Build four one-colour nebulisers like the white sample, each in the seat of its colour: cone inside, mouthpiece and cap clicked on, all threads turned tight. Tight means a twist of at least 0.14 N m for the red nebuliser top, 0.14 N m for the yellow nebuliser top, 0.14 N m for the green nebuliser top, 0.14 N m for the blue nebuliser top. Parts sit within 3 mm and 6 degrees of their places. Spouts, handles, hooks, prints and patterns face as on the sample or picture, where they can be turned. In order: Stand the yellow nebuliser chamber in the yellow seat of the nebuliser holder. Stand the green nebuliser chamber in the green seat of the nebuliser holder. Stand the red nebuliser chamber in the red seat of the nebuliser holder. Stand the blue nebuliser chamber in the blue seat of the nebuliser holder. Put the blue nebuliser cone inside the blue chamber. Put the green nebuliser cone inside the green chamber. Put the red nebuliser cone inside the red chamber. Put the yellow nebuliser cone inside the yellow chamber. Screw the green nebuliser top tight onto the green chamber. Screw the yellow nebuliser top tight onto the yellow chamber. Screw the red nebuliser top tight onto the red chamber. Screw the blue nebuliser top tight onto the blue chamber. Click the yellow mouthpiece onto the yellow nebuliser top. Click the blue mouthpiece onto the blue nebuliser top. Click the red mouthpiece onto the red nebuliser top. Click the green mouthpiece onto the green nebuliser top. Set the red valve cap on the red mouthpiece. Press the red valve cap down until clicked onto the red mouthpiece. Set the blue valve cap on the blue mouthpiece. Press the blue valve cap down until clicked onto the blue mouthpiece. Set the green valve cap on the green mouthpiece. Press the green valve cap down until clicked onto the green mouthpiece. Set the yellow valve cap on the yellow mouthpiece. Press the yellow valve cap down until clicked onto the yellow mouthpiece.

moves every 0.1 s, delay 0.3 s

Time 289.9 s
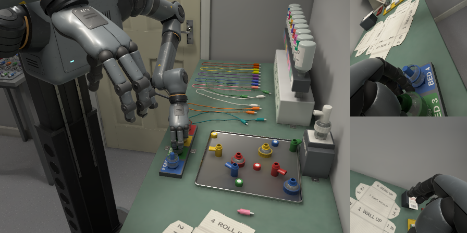C532 R477554355499600500579501439096t517487622i529606624m506607625r482607621e369529362 L497663469501600500507500600040t516482623i526426624m506425624r487458557e502574572

L501500500499525500500
L501500500500524501500
L501500499501524501500
L500501499500525500500
L500500499500526500500
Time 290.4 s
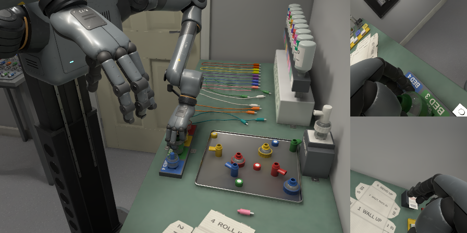C532 R476554355499600500579501439096t517487622i529606624m506607625r482607621e369529362 L497663469501600499553500585040t517482624i526425625m506425624r486458557e518562560

L499500500500526501500
L499500500500523501500
L500500500500495500500
hold
hold
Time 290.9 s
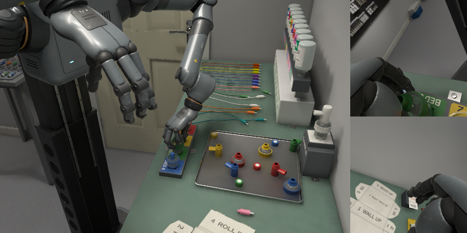C532 R477554355499600501579501439096t517487622i529606624m506607625r482607621e369529362 L497663468500600498584500554040t520482624i526425625m506427624r486458557e525562550

hold
hold
Lt501482496i499509498m500508498
L500499500t500495500i500503500m500502500
L500498501t500501500i500499500m500499500
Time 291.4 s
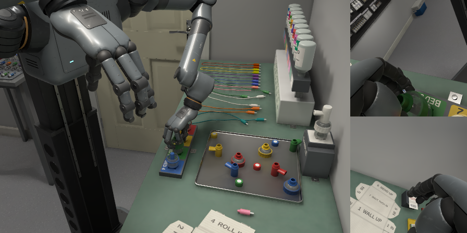C532 R476554355500600501579501439096t517487622i529606623m506607625r482607621e369529362 L497663469501600499577500563040t517482624i526425625m506426624r486458557e524561553

L500498500t500501500i500499500m500499500
L500497500t500501500i500498500m500498500
L500495500500498500500t500502500i500498500m500498500
L500488500500493500500t500506500i501494500m500494500r500501502
L503481500500487500500t500506500i501493500m500493500r500501505
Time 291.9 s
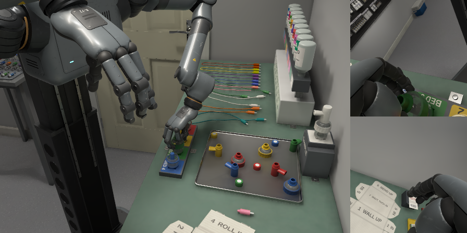C532 R477554355499600501579501439096t517487622i529606623m506607625r482607621e369529362 L497662468501600499577500563044t517485624i526423625m506424625r486458557e524560553

L516479499500480500500r500501505
L531481499500475500500t500502500i500498500r500501506
L544488498500471500500r500501505
L550496497500468500500r500501504
L553500496500467500500r500500503
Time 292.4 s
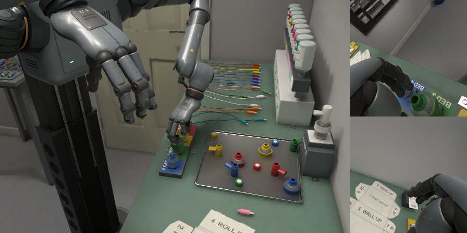C532 R476554355500600501579501439096t517487622i529606623m506607625r482607621e369529362 L504653468501600499555500583057t517491624i527416625m506417625r487459562e520552559

L554502497500467500500
L553504497500467500500
L552505497500467499500
L553507497500467499500
L554508497500466499500
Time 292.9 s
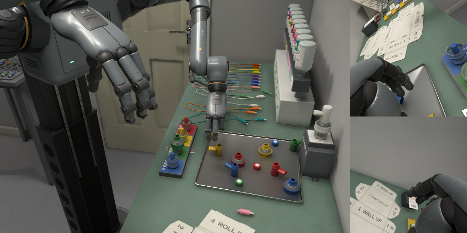C532 R477554355499600501579501439096t517487622i529606623m506607625r482607621e369529362 L533652467500600500497500600058t517491624i527416625m506417625r487460567e517553563

L553509497500467499500
L553511497500467499500
L548512497500469499500
L541513498500472499500
L530513498500479499500
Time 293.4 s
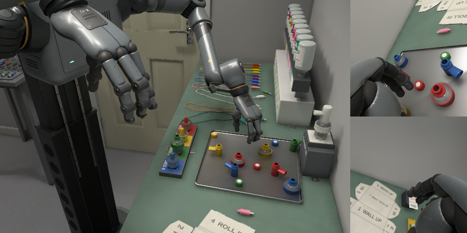C532 R477554355499600501579501439096t517487622i529606623m506607625r482607621e369529362 L559656467500600500444500583058t517491624i527416625m506417625r487460567e514567563

L519512499500485499500
L509508499501492499500
hold
L500500500
hold
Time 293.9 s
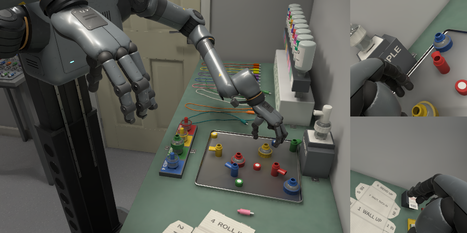C532 R477554355499600501579501439096t517487622i529606623m506607625r482607621e369529362 L576662467500600499416500554058t517491624i527416625m506417625r487460567e513583556

L500502500
L500512500
L500521500
L500523500
L500521501
L499515501
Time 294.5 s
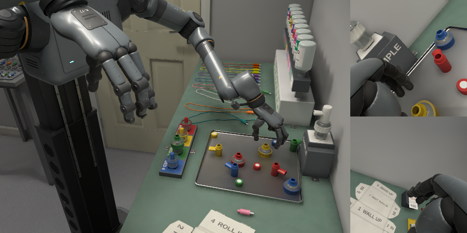C532 R477554355499600501579501439096t517487622i529606624m506607625r482607621e369529362 L576665467500600500415500553058t517491624i527416625m506416625r487460567e512586554

L499508500
L500503500
hold
hold
L500500500t500497500i500502500m500503500
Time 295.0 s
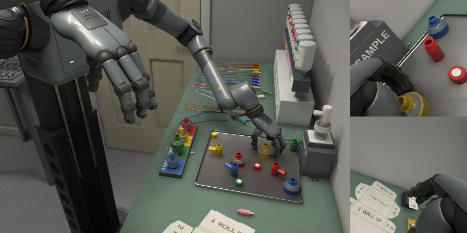C532 R477554355499600501579501439096t517487622i529606623m506607625r482607621e369529362 L576674467500600500415500553058t517491624i527416625m506416625r487460567e511591551

Lt500495500i500505500m500505500
Lm500505500
Lt500496500i500505500m500505500
Lt500496500i500505500m500505500
Lt500496500i500505500m500505500
Lt500496500i499506500m500505500
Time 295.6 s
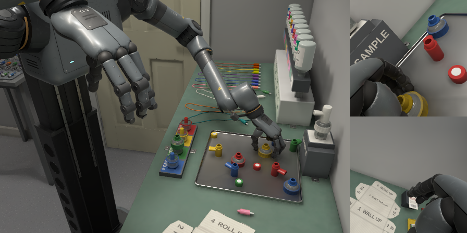C532 R477554355499600501579501439096t517487622i529606623m506607625r482607621e369529362 L576674467500600500415500553049t517487624i527421625m506421625r487460567e510591551

Lt500501500i499506500m500500499
Lt500496499i500502499m500502499
Lt501486498i500505499m500506498r500500498
Lt502476495i499508498m500510497r500500497
Lt502475495i499511498m500511497
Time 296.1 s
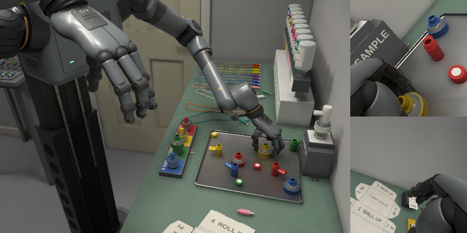C532 R477554355499600501579501439096t517487622i529606623m506607625r482607621e369529362 L576674467500600500415500553043t517486624i526427625m506425625r487460567e510591551

Lt502476495i499512498m500513497r500500497
L500497500r500500497
L500493500t502476495e502495503
L498485499499499500500i499512497r500500497e504491505
L494478496499498500500e503489507
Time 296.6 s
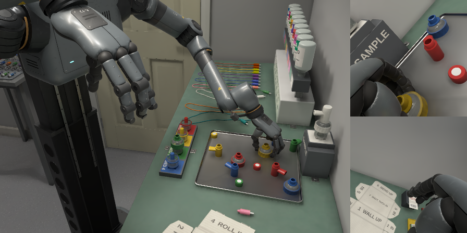C532 R477554355499600501579501439096t517487622i529606623m506607625r482607621e369529362 L576674467500600500415500553040t517483623i526427625m506426624r487460563e510591551

L480477488500496500500e499497505
L463480478500493500500r500499497e494508500
L451482474501489500500e490517495
L445482475501485500500e487522490
L441483481500482500500e484526488
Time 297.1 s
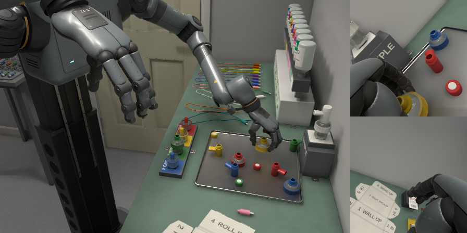C532 R477555355499600501579501439096t517487622i529606624m506607625r482607621e369529362 L570665463500600499413501549040t516483623i526427625m506426625r487459560e511588553

L440484489500479500500r500499499e481527487
L440485501500478500500e478525491
L440485512501479500500
L444488525501479501500
L449491536501479501500e468511514
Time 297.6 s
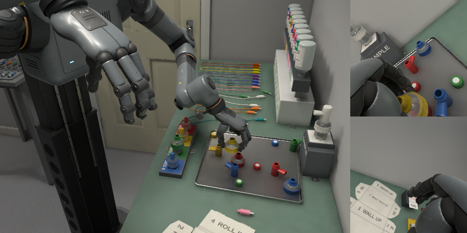C532 R477554355499600501579501439096t517487622i529606623m506607625r482607621e369530362 L540655452501600499402501518040t516483623i526427625m506426625r487458557e503600549

L455495545501481501500e469502525
L462499550501483501500e469495532
L470505550501487500500e473487537
L477510545501491500500e471483536
L484515533501495501500e471487527
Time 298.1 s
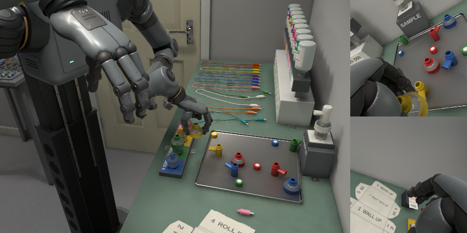C532 R477554355499600501579501439096t517487622i529606623m506607625r482607621e369529362 L510650472500600499403500477040t516483623i526427624m506426625r486458556e483606557

L491516519e481492516
L497511508
hold
L500501500
hold
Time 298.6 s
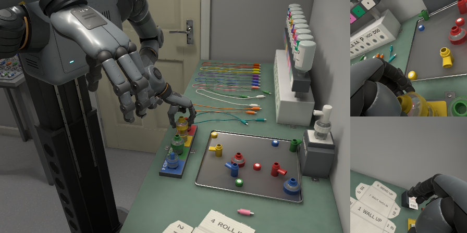C532 R476554355499600501579501439096t517487622i529606623m506607625r482607621e369530362 L502656487500600500405500469040t516483623i526427624m506426625r486458556e472600569

hold
L500503500502500500500
L501507499504500500500
L501508499
L501507500
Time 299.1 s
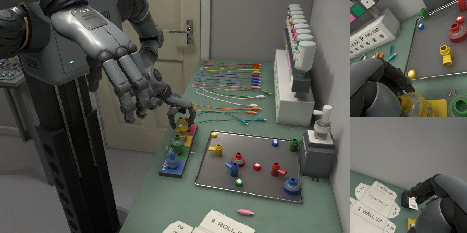C532 R477554355499600501579501439096t517487622i529606623m506607625r482607621e369530362 L502657487500600501405500469040t516483623i526427624m506426625r486458556e472600569

L500504500
hold
L500500501
hold
hold
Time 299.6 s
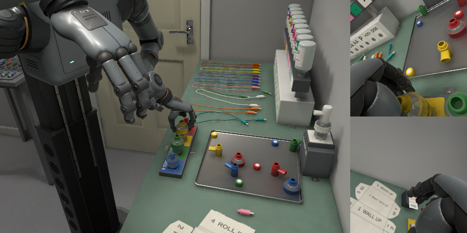C532 R477554355499600501579501439096t517487622i529606624m506607625r482607621e369530362 L502660487500600504405501469040t516483623i526427624m506426625r486458556e472602567

L500502500
L500505500501499501500
L500506500
L501505500
hold
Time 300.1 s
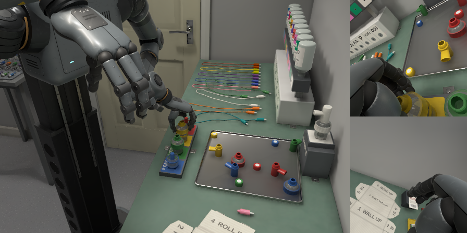C532 R477554355499600501579501439096t517487622i529606623m506607625r482607621e369530362 L502661487500600504405501469040t516483623i526427624m506426625r486458556e472602567

L500500500
hold
Lt503475495i499511498m500513496
hold
hold
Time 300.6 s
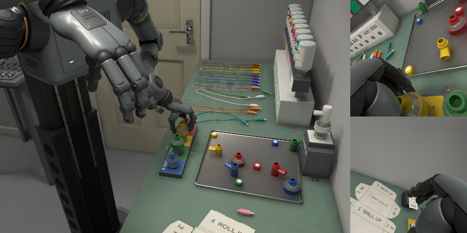C532 R476554355500600501579501439096t517487622i529606624m506607625r482607621e369530362 L502662487499600504405500468040t516483623i526427624m506427625r486458556e472603567

hold
L500501499500522500500
L500501499500543500500
L499501501500551500500e542442528
L499501501499551500500
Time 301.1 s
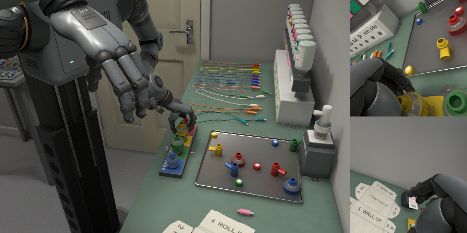C532 R476554355500600501579501439096t517487622i529606624m506607625r482607621e369530362 L502662487500600505402501480040t517483624i526427625m506427625r486458556e474600569

L500501500499552501500
L499501500500552501500
L499501500500552500500e531448495
L499501500500552500500
L500502501500552501500
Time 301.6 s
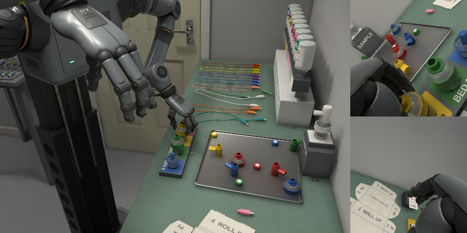C532 R477554355500600501579501439096t517487622i529606624m506607625r482607621e369530362 L502662487504600503428501569040t517483624i526427625m506427625r486458556e494568579

L500502501500551501500
L500501501499547501500
Re501500500 L500501500499543501500e521492481
L500501500500543501500
L501501501501547501500
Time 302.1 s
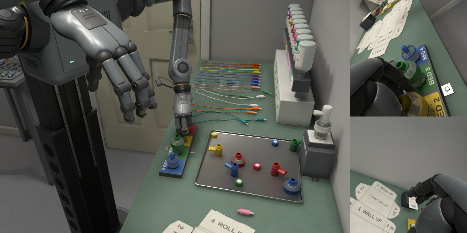C532 R477554355500600501579501439096t517487622i529606623m506607625r482607621e369529362 L502662486506600499506501600040t517483624i526427625m506427624r486458556e504554575

L501501501500551500500
L501501501500552500500
L501501501501552500500
L501502501501552500500
L501501500501542501500
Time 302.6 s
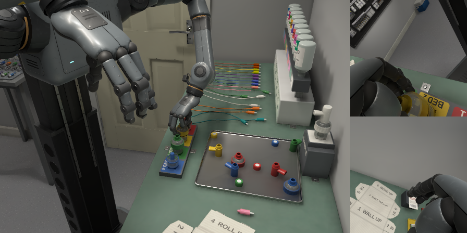C532 R477554355499600501579501439096t517487622i529606624m506607625r482607621e369529362 L501662487504600494580500559040t517483624i526427625m506427624r486458556e515554565

L501501500501522500500
hold
Lt501475495m500513495
hold
L501501500500499500500t500486498i500506499m500507498
